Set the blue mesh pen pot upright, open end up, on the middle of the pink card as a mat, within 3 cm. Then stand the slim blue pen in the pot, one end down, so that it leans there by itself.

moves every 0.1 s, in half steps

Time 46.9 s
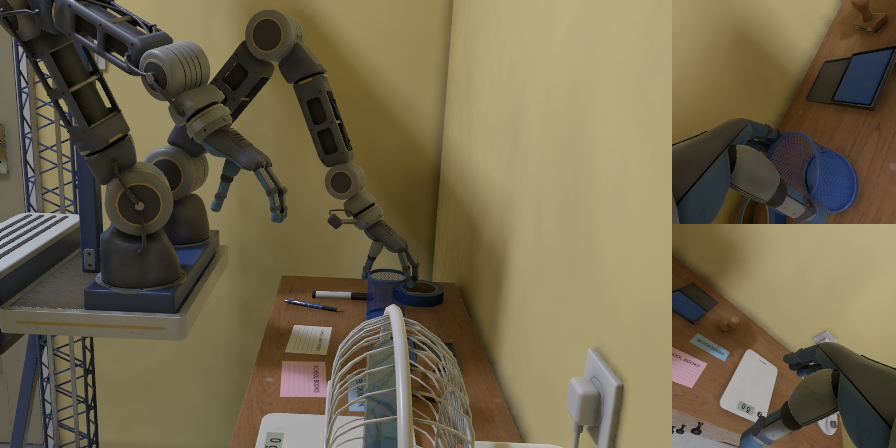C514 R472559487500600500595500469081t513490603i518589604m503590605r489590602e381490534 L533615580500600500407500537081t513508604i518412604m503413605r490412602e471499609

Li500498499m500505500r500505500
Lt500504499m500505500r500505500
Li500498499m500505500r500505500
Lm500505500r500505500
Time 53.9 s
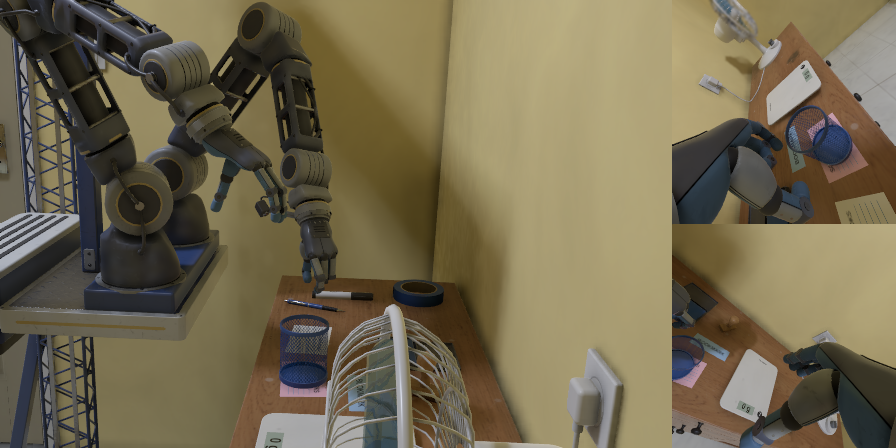C514 R472559487500600500595500469081t513490603i518589604m503590605r489590602e381490534 L496604533500600500471500596027t514488591i513434592m505463563r492466556e468498606

L516498590500526500500t501491498i501505499
L517498596500528500500t500496500i501504500
L518498600500528500500i500502500
L518498602500528500500
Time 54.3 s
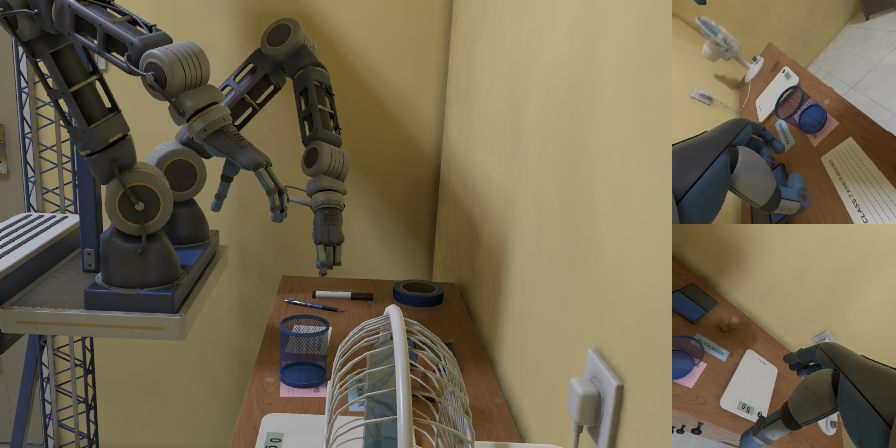C514 R472559487500600500595500469081t513490603i518589604m503590605r489590602e381490534 L500604553500600500492500600019t514483591i514440591m505463563r492466556e477505634

L518502600500530500500t500499500
L518506600500530500500t500500499i501503499
L516516598500528500500t500499499i500500501
L515528592500528500500t500499500i500500501
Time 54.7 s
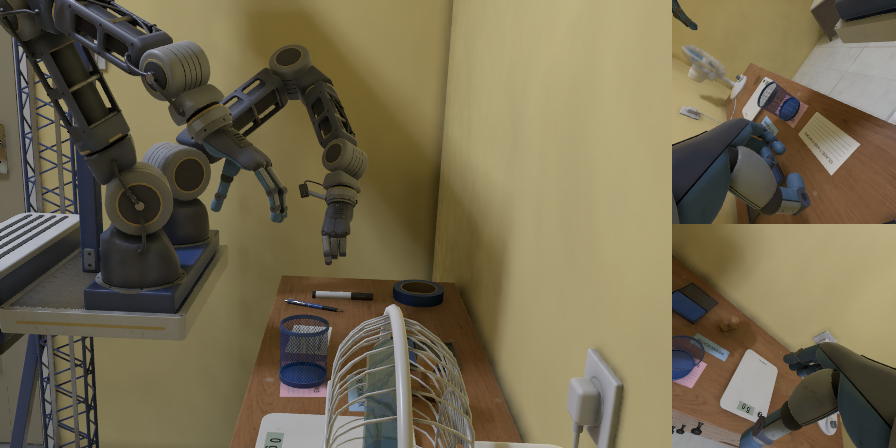C514 R472559487500600500595500469081t513490603i518589604m503590605r489590602e381490534 L504607575501600500514500599017t514482590i514441591m505463563r492466556e478518661

L513542579502528500500
L510552564502524500500
L507556546500522500500
L503556529500520500500
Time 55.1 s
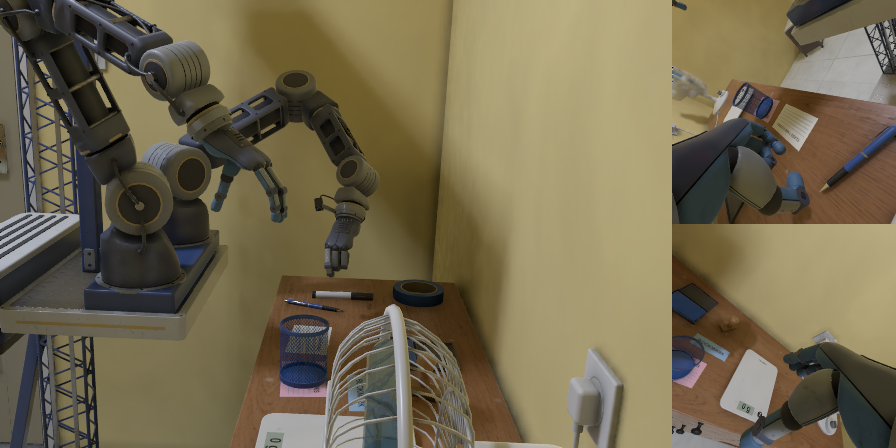C514 R472559487500600500595500469081t513490603i518589604m503590605r489590602e381490534 L506618588500600499532500595017t514481591i514441592m505463563r492466556e480533673

L500550514502514500500
L499542506502508500500
L500528502
L498512500500502500500
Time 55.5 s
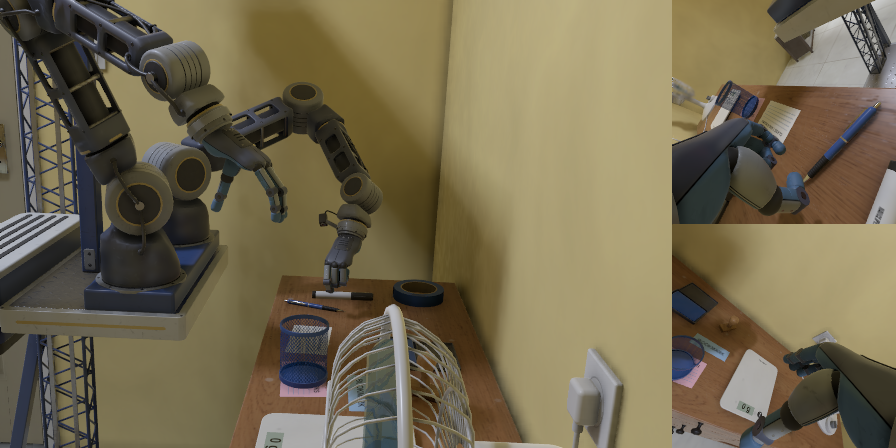C514 R472559487500600500595500469081t513490603i518589604m503590605r489590602e381490534 L506627589500600500537500593017t514481591i514441592m505463563r492466556e483540673

hold
hold
hold
L500518502t500499499i500502499
L502540502t500496499i500505498m500500499r500500499
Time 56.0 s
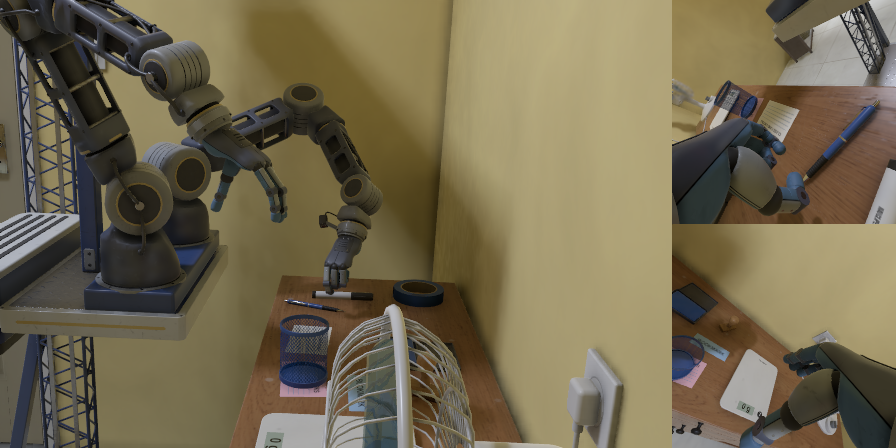C514 R472559487500600500595500469081t513490603i518589604m503590605r489590602e381489534 L506628589500600500537500593016t514481590i514441592m505463563r492466556e484541673

L502548500t500499500i500502500r500500499
L500542500t500496499i500503499m500500499
L498532500t500501500i500501500m500500501r500500501
L498522500t501497499i501504499m500500499r500500499
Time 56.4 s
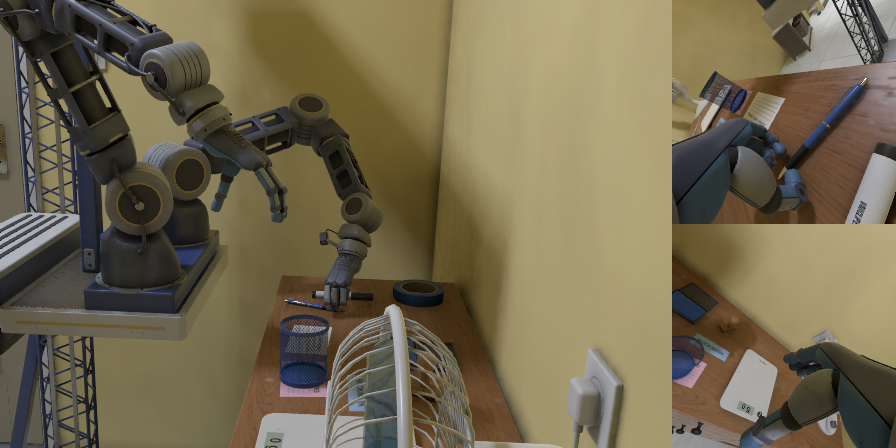C514 R472559487500600500595500469081t513490603i518589604m503590605r489590602e381490534 L507638589500600500537500593011t514478590i514444591m505463562r492466555e487547672

Lt500500501i500501500m500500501r500500501
L498502500t500497499i500503499m500500499r500500499
Lt500500501i499498501m500500501r500500501
hold
Lt500496501i500503502
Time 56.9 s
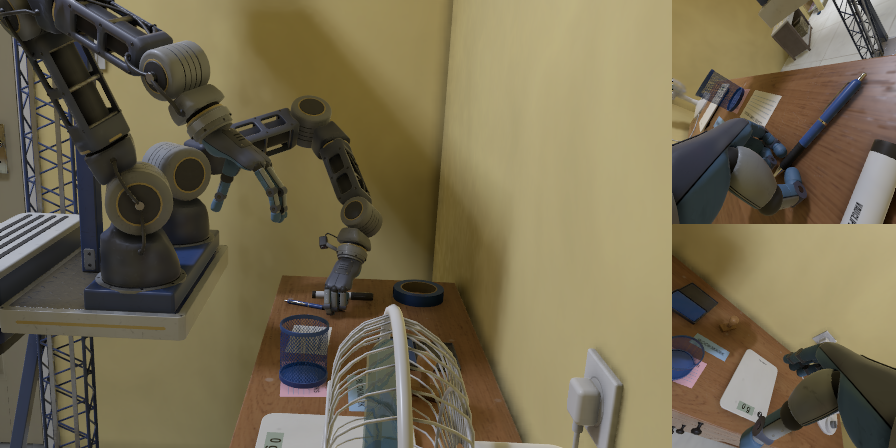C514 R472559487500600500595500469081t513490603i518589604m503590605r489590602e381489534 L507639589500600500537500593009t514476590i515446591m505464562r492466555e488548672

hold
Li500504501
Lt500497500i500505500
Li500505500
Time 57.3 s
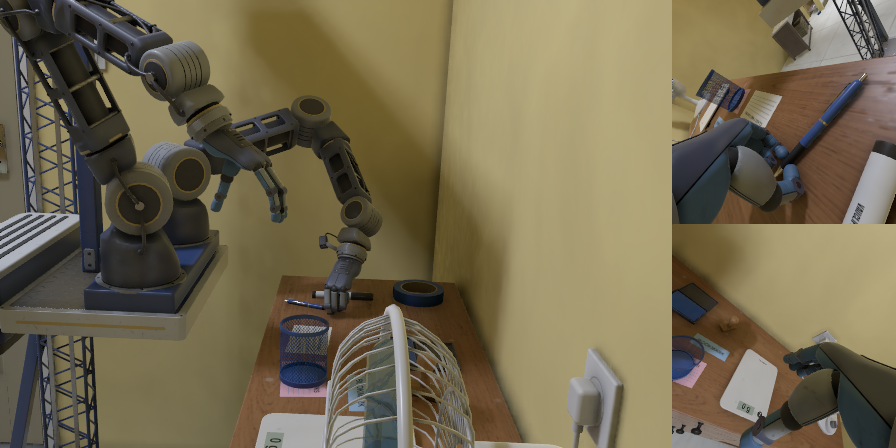C514 R472559487500600500595500469081t513490603i518589604m503590605r489590602e381489534 L507639589500600500537500593002t514472591i515451591m505464562r492466556e488548672

hold
Lt500502500i500500501
L498500502t500499499i500502499m500500499r500500499
Lt501496498i501504498m500500497r500500497
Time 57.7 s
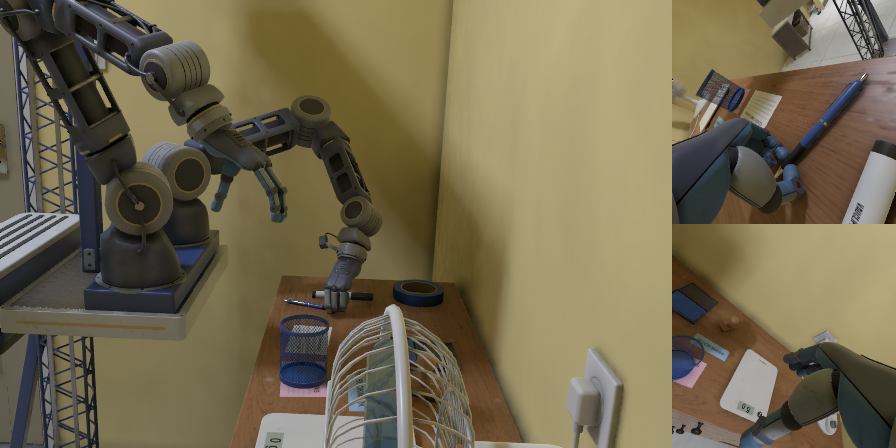C514 R472559487500600500595500469081t513490603i518589604m503590605r489590602e381490534 L507639589500600500537500593001t514472590i515452591m505464562r492466555e488548672

hold
Lt501495498i501505498m500500497
Lm500500497r500500498
Lr500500498
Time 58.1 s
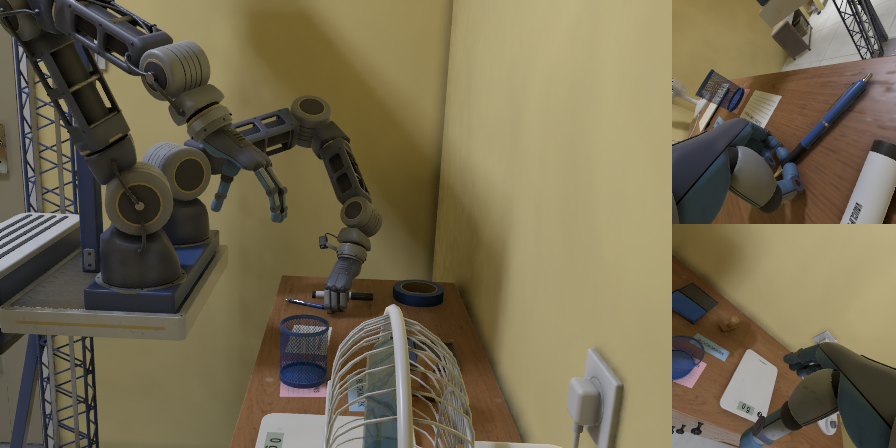C514 R472559487500600500595500469081t513490603i518589604m503590605r489590602e381490534 L507639589500600500537500593000t515471590i516454591m505463558r492466552e488548672

L498500500m500500497r500500498
Lr500500498
Lm500500498r500500498
Lm500500498r500499498
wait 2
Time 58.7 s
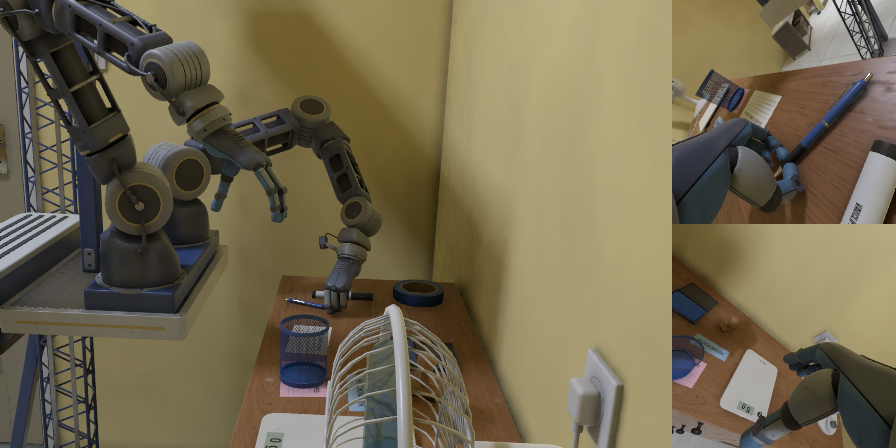C514 R472559487500600500595500469081t513490603i518589604m503590605r489590602e381490534 L507639589500600500537500593000t515471590i516454591m505463554r492465549e488548672

L498484498498500498500m500499499r500499499
L499468496497502495500
L498450489493504493500
L495434481490506488500
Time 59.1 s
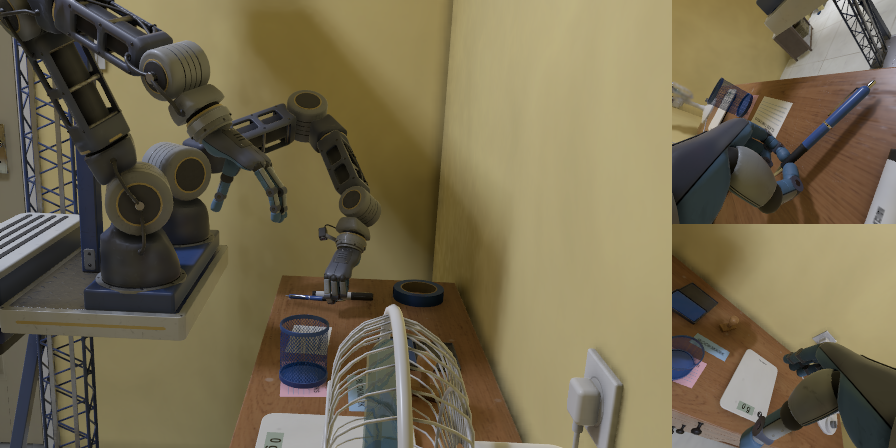C514 R472559487500600500595500469081t513490603i518589604m503590605r489590602e381490534 L507631587504600496539502592000t515471590i516454591m505462553r492464548e486545673

L493424466485510483500
L494420450481512481500
L496422439479512480500
L494430428479514478500
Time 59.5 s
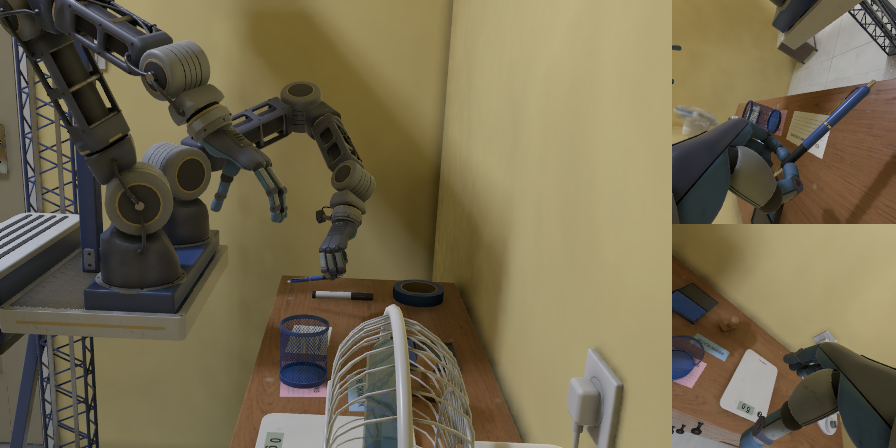C514 R472559487500600500595500469081t513490603i518589604m503590605r489590602e381490534 L506615575518597482548508587000t515471590i516454591m505462553r492464548e483539674

L493438420480514476500
L491446417478514476500
L491450417475514478500
L491454417476516476500
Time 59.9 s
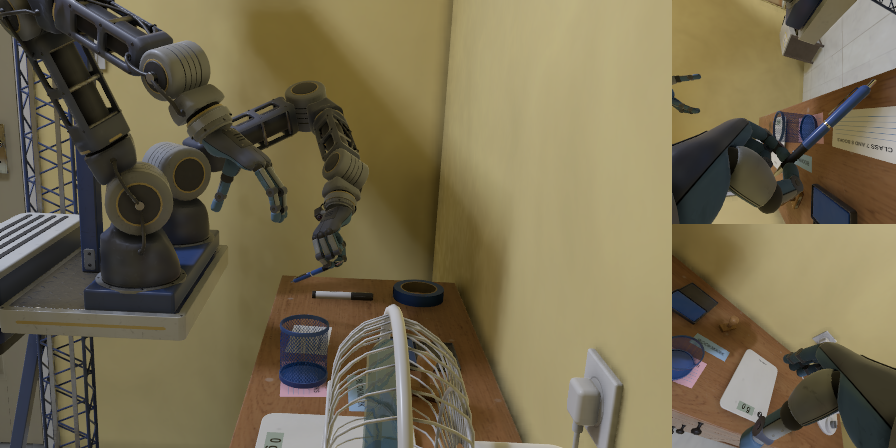C514 R472559487500600500595500469081t513490603i518589604m503590605r489590602e381490534 L506603556531588463559512580000t515471590i516454591m505462553r492464548e487538668

L489456419478516476500
L487458421478514476500
L486458423478514476500
L486460425478514476500
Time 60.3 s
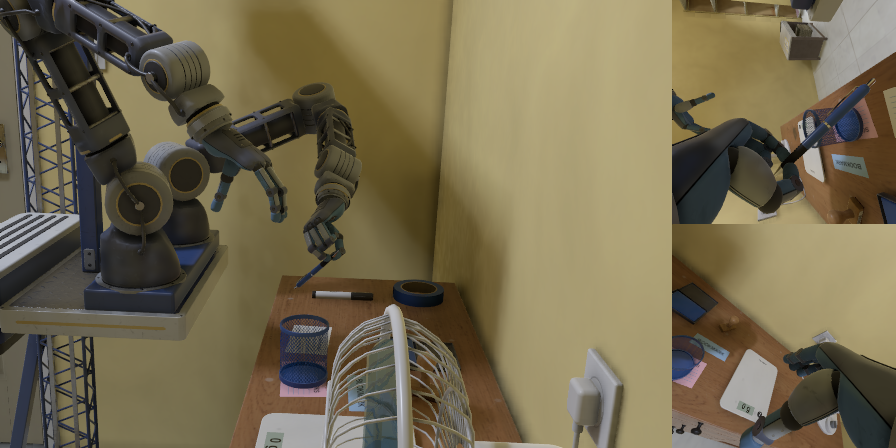C514 R472559487500600500595500469081t513490603i518589604m503590605r489590602e381489534 L504593538541574446570513570000t515471590i516454591m505462553r492464548e492538659

L486462427476514476500
L483464428476516476500
L483466430478516476500
L485468433478514476500
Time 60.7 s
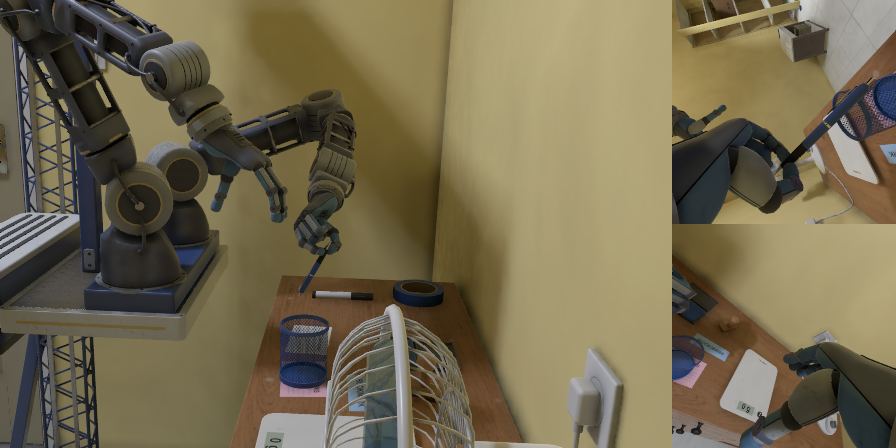C514 R472559487500600500595500469081t513490603i518589604m503590605r489590602e381490534 L501585522545555430580511560000t515471590i516454591m505462553r492464548e498541649

L484472439479512478500
L485476445481512481500
L488482451483510483500
L488490460486508486500
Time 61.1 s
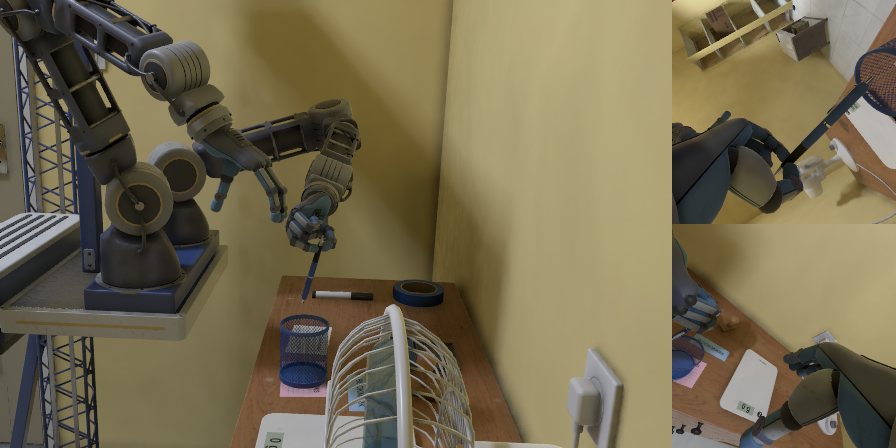C514 R472559487500600500595500469081t513490603i518589604m503590605r489590602e381490534 L498580510546538419585507552000t515471590i516454591m505462553r492464548e502545640

L491500466490506488500
L494510473493506493500
L496508485
L499502496498500498500
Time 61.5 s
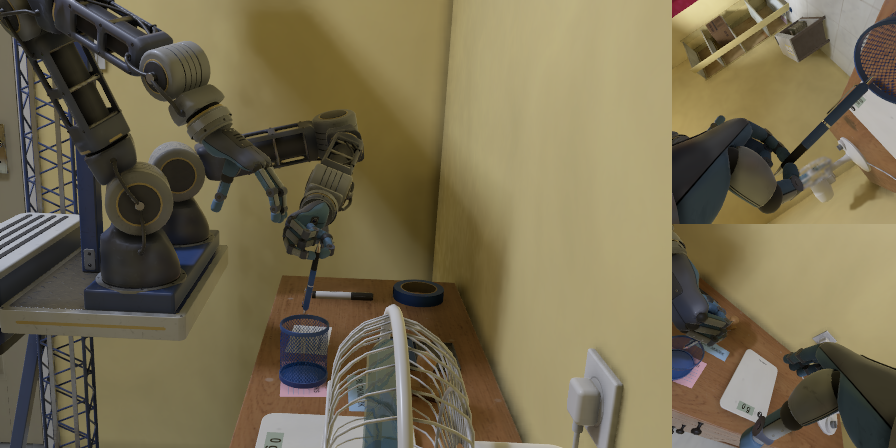C514 R472559487500600500595500469081t513490603i518589604m503590605r489590602e381490534 L498582505544532417587505548000t515471590i516454591m505462553r492464548e504551635

hold
hold
L496520501
L495544503
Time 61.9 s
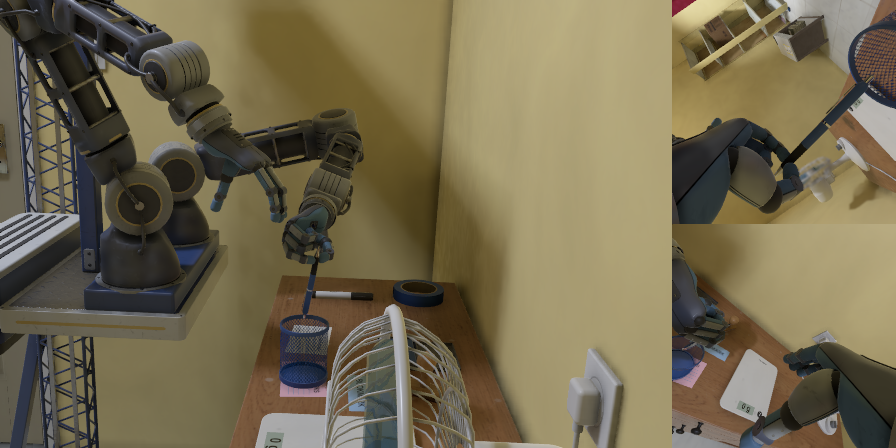C514 R472559487500600500595500469081t513490603i518589604m503590605r489590602e381490534 L497585505545532417587505549000t515471590i516454591m505462553r492464548e504550635

L495562507
L492568511
L492568511
L492562511
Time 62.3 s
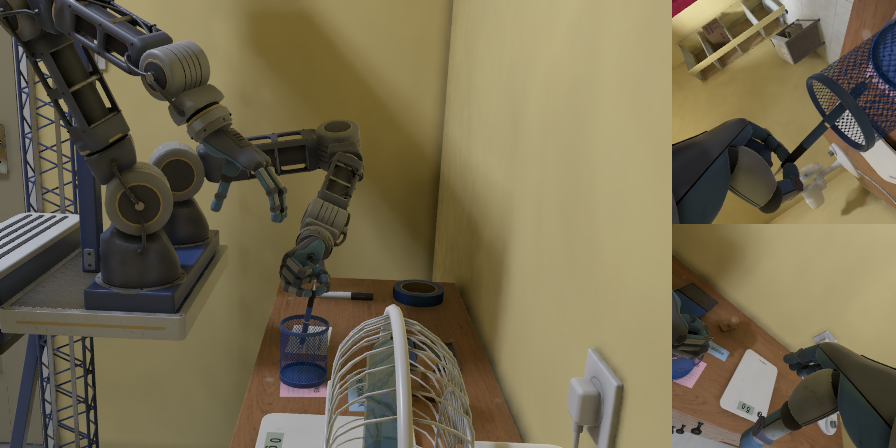C514 R472559487500600500595500469081t513490603i518589604m503590605r489590602e381490534 L496600507545532417587505549000t515471590i516454591m505462553r492464548e506557634

L492552509
L495542507
L495530505
L497520504
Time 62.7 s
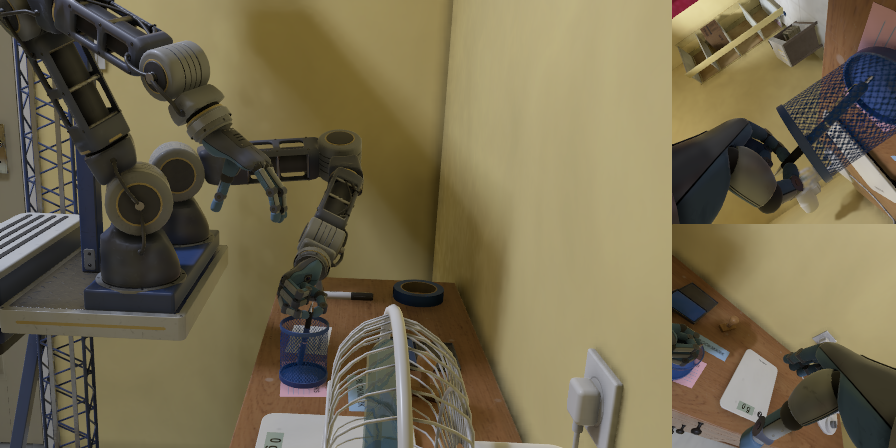C514 R472559487500600500595500469081t513490603i518589604m503590605r489590602e381490534 L496608508545532417587505549000t515471590i516454591m505462553r492464548e506563634

L498510502
hold
hold
Lt500496499i500503499r500499499
L498496502t500499500i500501500r500500499
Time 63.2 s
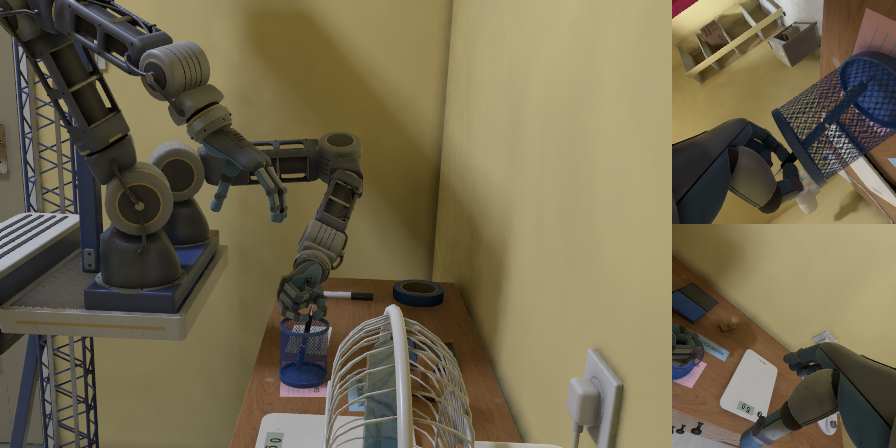C514 R472559487500600500595500469081t513490603i518589604m503590605r489590602e381490534 L496609509545532417587505549000t514471590i516453591m505462553r492464547e506564634

Lt500501500i500499500r500501500
L498494502t500503500i500497500r500501501
Lt500505500i500495499r500500501
Lt499512500i498486500m500501504r500501504
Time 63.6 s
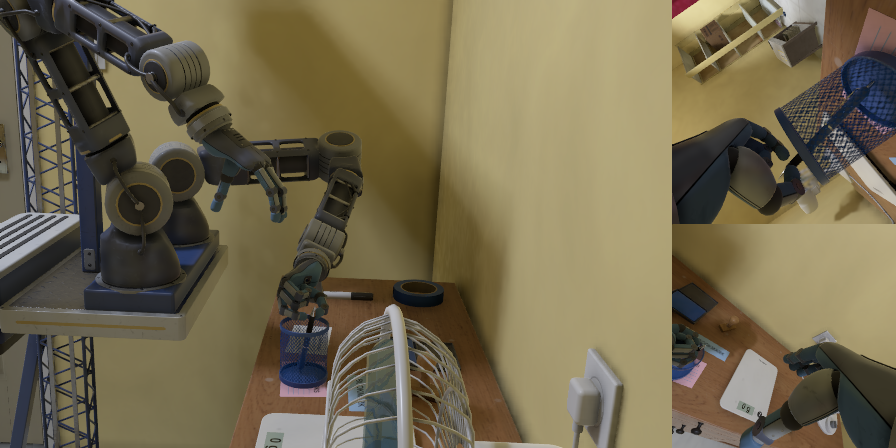C514 R472559487500600500595500469081t513490603i518589604m503590605r489590602e381490534 L496609509545532417587505549007t514475590i515449591m505463553r492465548e506563635

L498496500t499509500i498489500m500501506r500501505
L496492501t500505500m500501506r500501505
L495484503m500500505r500500504
L494476509m500500504r500500503
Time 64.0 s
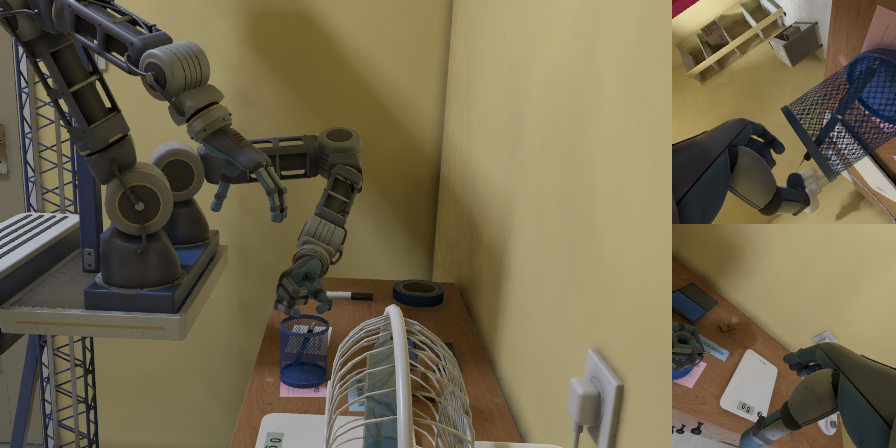C514 R472559487500600500595500469081t513490603i518589604m503590605r489590602e381490534 L495607509545532417587505549018t514482591i514440591m505464560r492466554e506561635

L489460518
L483448528
L478446537
L475452542
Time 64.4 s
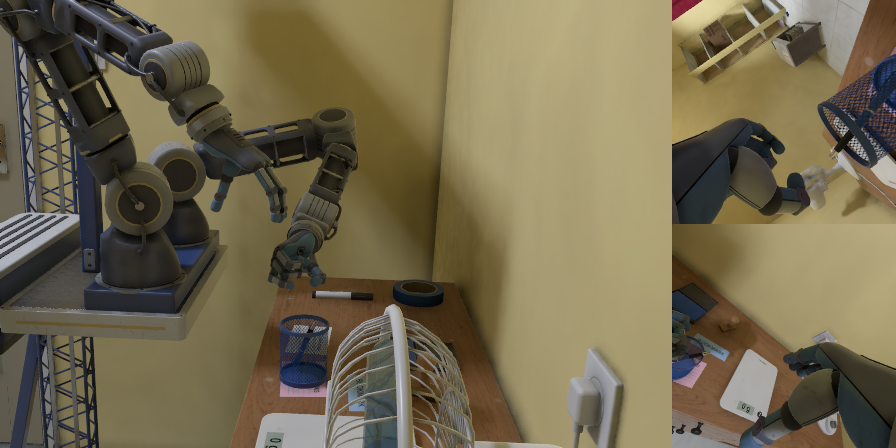C514 R472559487500600500595500469081t513490603i518589604m503590605r489590602e381490534 L492596516545532417587504549018t514482591i514440591m505464562r492466555e503551640

R498498502 L477458541
L480466535
L483472530
L486476522
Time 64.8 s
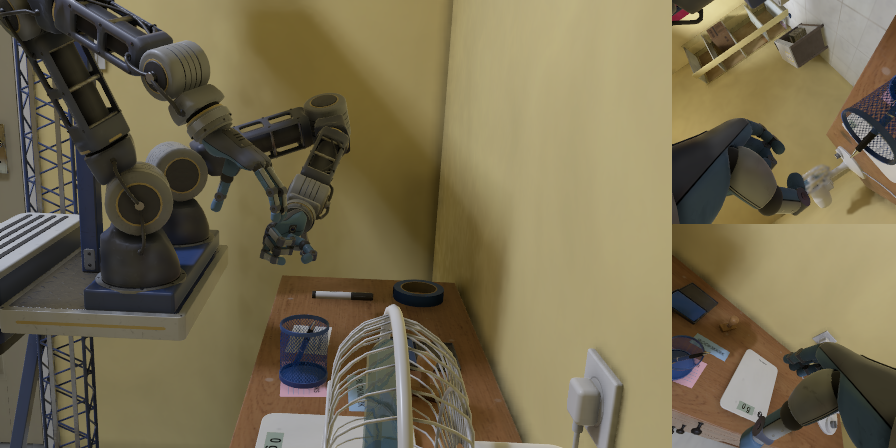C514 R472559487500600500595500469081t513490603i518589604m503590605r489590602e381490534 L488590523545532417587505549018t514482591i514440591m505464562r492466555e499544648

L490486513
hold
hold
hold
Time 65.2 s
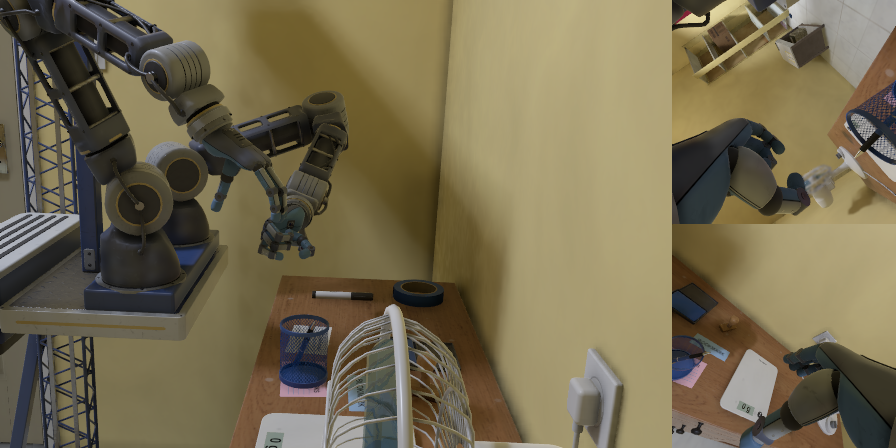C514 R472559487500600500595500469081t513490603i518589604m503590605r489590602e381490534 L487589524545532417587505549018t514482591i514440591m505464562r492466555e498542650

hold
hold
hold
hold
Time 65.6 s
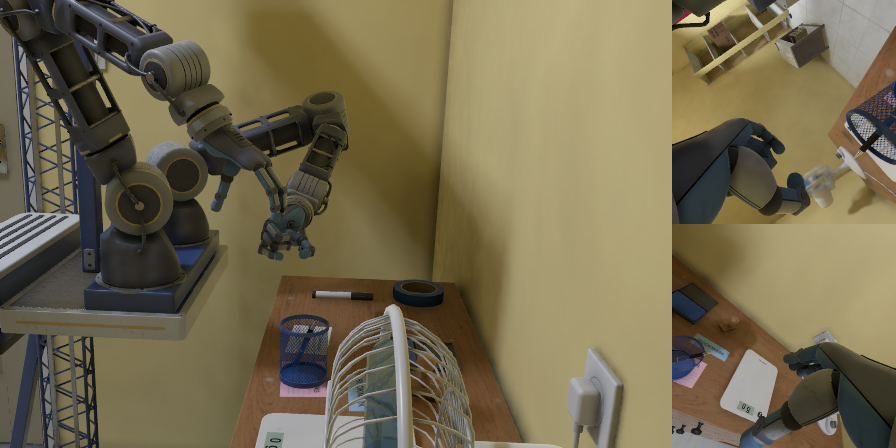C514 R472559487500600500595500469081t513490603i518589604m503590605r489590602e381490534 L487589524545532417587505549018t514482591i514440591m505464562r492466555e498542650

hold
hold
hold
hold
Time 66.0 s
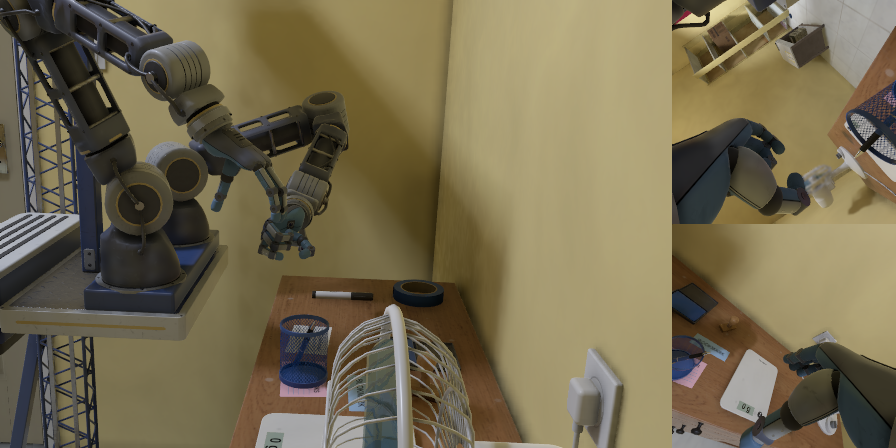C514 R472559487500600500595500469081t513490603i518589604m503590605r489590602e381490534 L487589524545532417587505549018t514482591i514440591m505464562r492466555e498542650

done
